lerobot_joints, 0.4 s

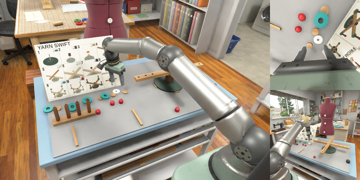R joints -15 63 10 45 -15 80 85, 695 195 83, -8 -14 -99, 88 46 -14, 62. Torso joints 507. Base. Camera -119 496 714, 70 -36 -62, -42 -91 5
{"j1.pos": -15.1, "j2.pos": 63.2, "j3.pos": 9.6, "j4.pos": 44.8, "j5.pos": -14.9, "j6.pos": 80.0, "j7.pos": 85.5, "grip.pos": 56, "t1.pos": 506.6, "forward.pos": 0.0, "left.pos": 0.0, "turn_left.pos": 0.0}

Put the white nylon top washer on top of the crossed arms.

{"j1.pos": -11.4, "j2.pos": 61.2, "j3.pos": 12.6, "j4.pos": 55.9, "j5.pos": -12.3, "j6.pos": 64.2, "j7.pos": 90.7, "grip.pos": 56, "t1.pos": 507.0, "forward.pos": 0.0, "left.pos": 0.0, "turn_left.pos": 0.0}
